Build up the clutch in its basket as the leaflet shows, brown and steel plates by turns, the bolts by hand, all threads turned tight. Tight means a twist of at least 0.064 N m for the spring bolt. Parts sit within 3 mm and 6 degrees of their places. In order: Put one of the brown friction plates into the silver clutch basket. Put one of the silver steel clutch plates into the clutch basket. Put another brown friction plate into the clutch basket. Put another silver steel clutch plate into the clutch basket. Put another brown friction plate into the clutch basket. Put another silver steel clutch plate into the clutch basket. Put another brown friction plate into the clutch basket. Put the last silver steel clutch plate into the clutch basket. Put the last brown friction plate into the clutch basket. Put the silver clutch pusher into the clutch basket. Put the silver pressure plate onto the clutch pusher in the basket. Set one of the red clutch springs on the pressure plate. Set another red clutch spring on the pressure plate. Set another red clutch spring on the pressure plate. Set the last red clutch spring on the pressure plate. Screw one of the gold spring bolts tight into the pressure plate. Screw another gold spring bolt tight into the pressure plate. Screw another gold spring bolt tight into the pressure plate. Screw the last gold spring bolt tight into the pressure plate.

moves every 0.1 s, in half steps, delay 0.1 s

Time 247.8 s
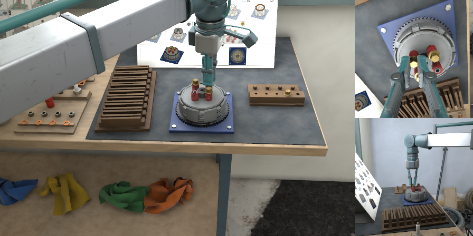C541 R514619423500600500456500410011e497562405

hold
hold
hold
hold
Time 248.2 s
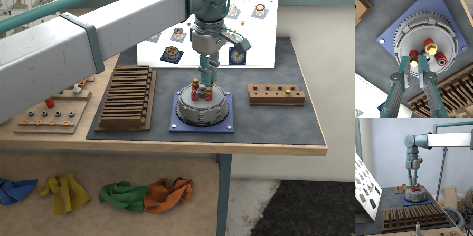C541 R514619423500600500433500426012e496562405

R500500500500536500500
R500500500500564500500
R500500500500562500500
R500500500500538500500
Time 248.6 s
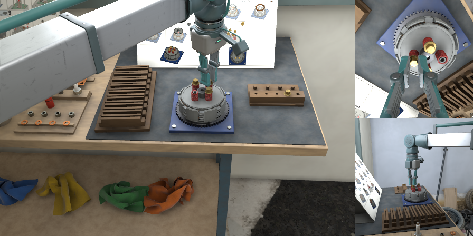C541 R514619423500600500423500436013e496562405

hold
hold
hold
hold
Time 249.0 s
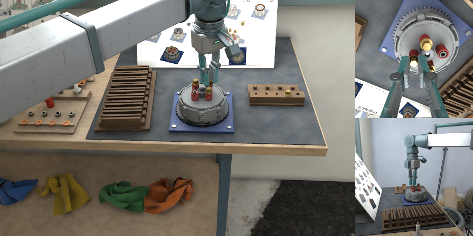C541 R514619423500600500414500449013e496562405

R498500499500500500510
R498500499500500500507
hold
hold
hold
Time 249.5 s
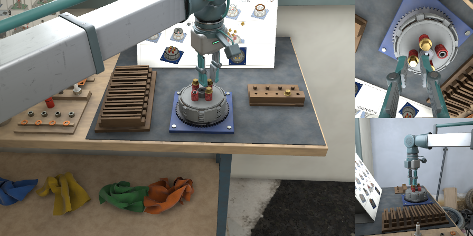C541 R514619423500600500414500449020e496562405

hold
R502500501500476500500
R500498500500432500500
R500498500500388500500
R500496500499364502500
